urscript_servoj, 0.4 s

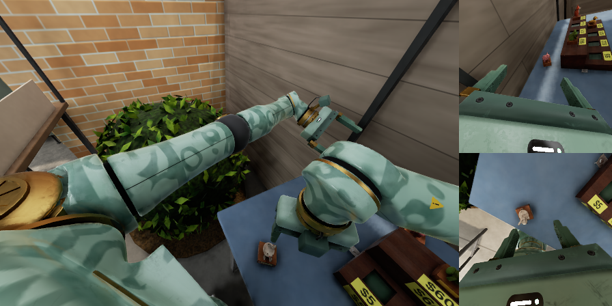R joints 98 11 -84 120 -131 120 -132, 342 6 925, -1 -1 -100, 33 -94 0, 72. L joints 97 -8 129 5 91 103 20, 686 -14 977, -2 -95 -31, -86 18 -47, 110. Torso joints 241. Base. Camera 175 50 1280, 58 44 -68, 60 -80 0
servoj([1.7095, 0.1913, -1.4577, 2.0884, -2.2843, 2.0958, -2.2988]) # right
rq_move(89) # right
servoj([1.6845, -0.1328, 2.2511, 0.0936, 1.5868, 1.7948, 0.3502]) # left
rq_move(0) # left
set_torso([0.241])
set_base([0.000, 0.000, 0.0000])

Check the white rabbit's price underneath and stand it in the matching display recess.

servoj([1.6651, 0.0939, -1.5084, 2.0452, -2.3273, 2.0462, -2.3003]) # right
servoj([1.6913, -0.1423, 2.2500, 0.1189, 1.5856, 1.8051, 0.3335]) # left
set_base([0.000, 0.000, 0.0003])
